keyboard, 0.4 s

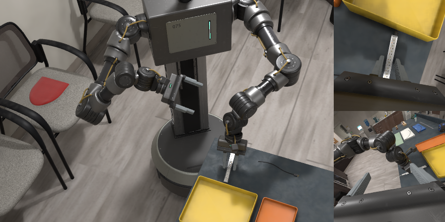R -10 1213 1125, 91 35 -23, -33 24 -91, 110. L 110 1467 975, -13 91 -40, -95 -1 30, 30. Camera 1483, -7 75 66, 100 10 0

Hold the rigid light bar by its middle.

L> x30
